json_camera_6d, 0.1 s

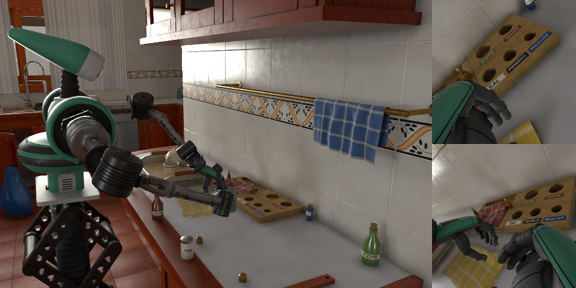R -12 184 1240, -58 19 79, 80 -6 60, 31, tips 15 24 125, 21 70 125, 4 70 125, -12 70 122, -28 73 109. L -6 209 1406, 0 98 22, -95 7 -30, 30, tips 15 -25 125, 21 -69 125, 4 -69 125, -13 -70 122, -27 -71 109. Base. Camera 591, -1 -97 -23
{"right": {"position": [-0.012, 0.184, 1.240], "rotation": [-0.164, -0.980, 0.115, 0.795, -0.063, 0.603], "gripper": 0.031, "thumb": [0.015, 0.024, 0.125], "index": [0.021, 0.070, 0.125], "middle": [0.004, 0.070, 0.125], "ring": [-0.012, 0.070, 0.122], "little": [-0.028, 0.073, 0.109]}, "left": {"position": [-0.006, 0.209, 1.406], "rotation": [0.309, 0.209, -0.928, -0.951, 0.069, -0.301], "gripper": 0.030, "thumb": [0.015, -0.025, 0.125], "index": [0.021, -0.069, 0.125], "middle": [0.004, -0.069, 0.125], "ring": [-0.013, -0.070, 0.122], "little": [-0.027, -0.071, 0.109]}, "base": [0.000, 0.000, 0.000]}

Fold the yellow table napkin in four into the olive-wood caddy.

{"right": {"position": [-0.012, 0.184, 1.240], "rotation": [-0.163, -0.980, 0.115, 0.795, -0.062, 0.603], "gripper": 0.032, "thumb": [0.015, 0.024, 0.125], "index": [0.021, 0.070, 0.125], "middle": [0.004, 0.070, 0.125], "ring": [-0.012, 0.070, 0.122], "little": [-0.028, 0.073, 0.109]}, "left": {"position": [-0.005, 0.213, 1.407], "rotation": [0.310, 0.208, -0.928, -0.951, 0.069, -0.302], "gripper": 0.030, "thumb": [0.015, -0.025, 0.125], "index": [0.021, -0.069, 0.125], "middle": [0.004, -0.069, 0.125], "ring": [-0.013, -0.070, 0.122], "little": [-0.027, -0.072, 0.109]}, "base": [0.000, 0.000, 0.000]}
